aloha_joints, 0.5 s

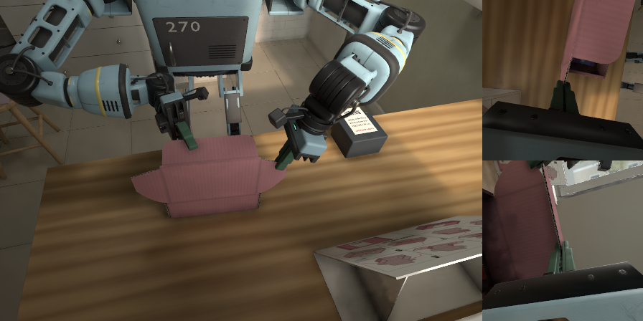R joints 89 35 -99 127 -32 -74 6, 510 -38 216, 93 36 -2, 3 0 100, 2. L joints 107 40 -80 91 96 -79 -39, 551 152 188, 0 -34 -94, -100 -2 1, 2. Torso joints 415. Base. Camera 944 2 683, -63 10 -77, 12 99 3
[1.875, 0.692, -1.398, 1.594, 1.678, -1.386, -0.677, 0.02, 1.561, 0.611, -1.725, 2.217, -0.556, -1.292, 0.098, 0.02, 0.415, 0.000, 0.000, 0.000]

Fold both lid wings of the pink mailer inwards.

[1.871, 0.693, -1.396, 1.589, 1.690, -1.387, -0.687, 0.00, 1.592, 0.628, -1.629, 2.319, -0.266, -1.346, 0.011, 0.53, 0.416, 0.000, 0.000, 0.000]
